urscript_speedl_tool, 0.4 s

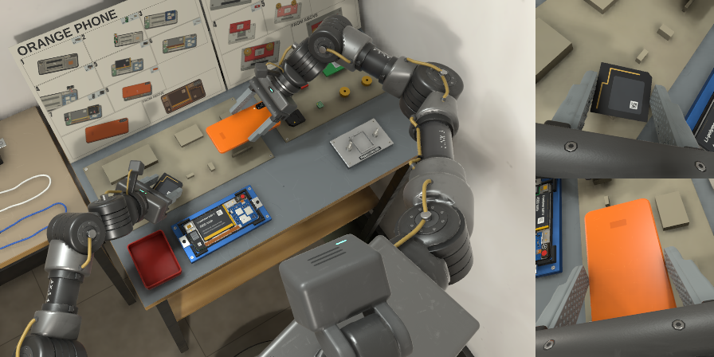R 6 1133 689, -65 65 -40, -52 0 85, 76. L -170 1173 541, 38 67 64, 86 0 -51, 54. Base. Camera 1217, 5 90 43, 100 -5 0

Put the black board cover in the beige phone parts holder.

speedl(in_tool([0.000, 0.000, 0.000, 0.00, 0.00, 0.00]), a=5) # right
rq_move(103) # right
speedl(in_tool([-0.034, -0.013, 0.025, 0.03, -0.01, -0.04]), a=5) # left
rq_move(152) # left
set_base([0.000, 0.000, 0.000])
